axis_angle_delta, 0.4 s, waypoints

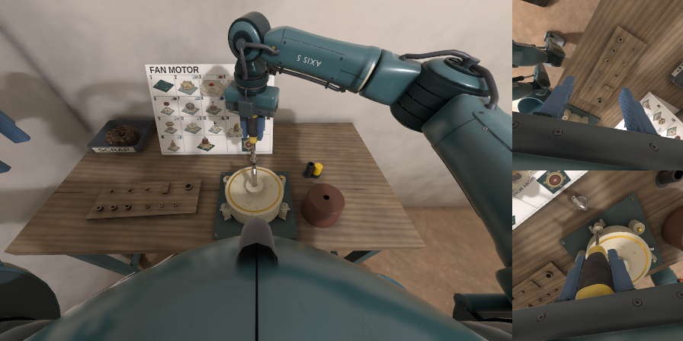R 484 9 193, 1 -1 -100, -31 -95 1, 29. L 311 390 298, 1 0 -100, 94 34 1, 62. Base. Head 0 50. Camera 106 0 492, 64 0 -77, 0 -100 0

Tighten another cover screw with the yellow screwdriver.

right position: 0.0 -0.1 -0.4; rotation: 0.00 0.00 1.00 30.7; gripper: 0.0
left position: 0.0 0.0 0.0
base: 0.0 0.0 0.0
